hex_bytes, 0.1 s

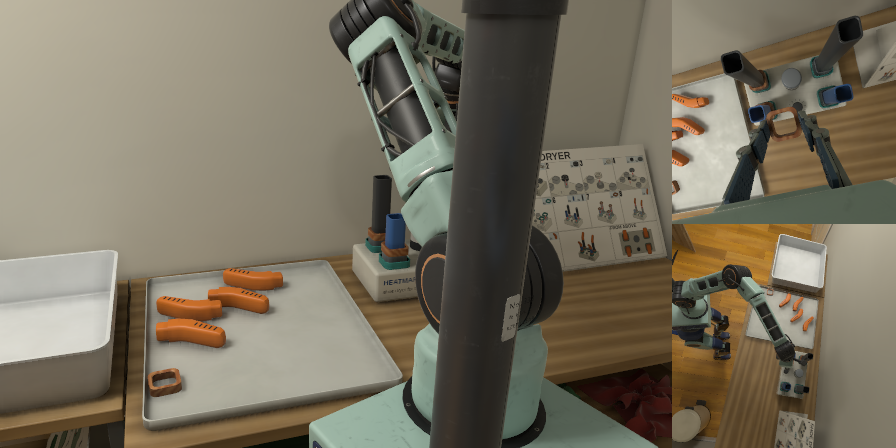R 199 347 1155, -8 97 24, 96 0 30, 49. Base. Camera 608, 0 35 94, 100 -1 0

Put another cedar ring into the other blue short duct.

834923817800800800B55800800800
